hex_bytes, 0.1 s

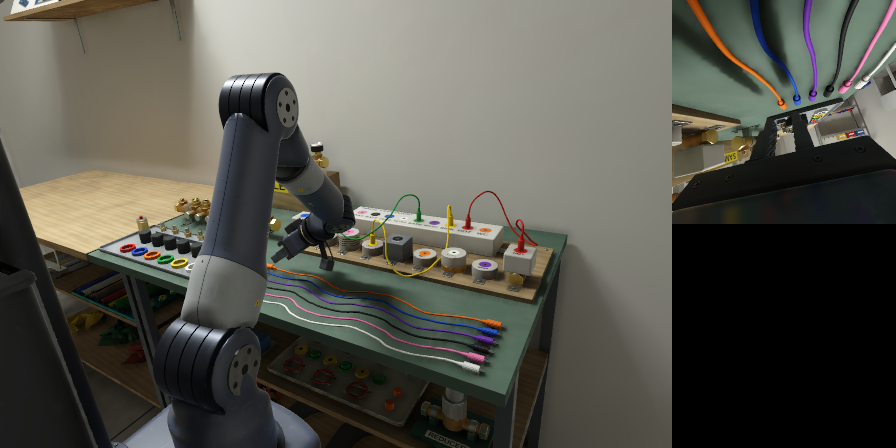R -173 453 966, -67 60 44, -54 0 -84, 24. Base. Camera 1362, -3 37 93, 100 8 0

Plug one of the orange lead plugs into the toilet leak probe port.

7E57FB888800800800D71800800800
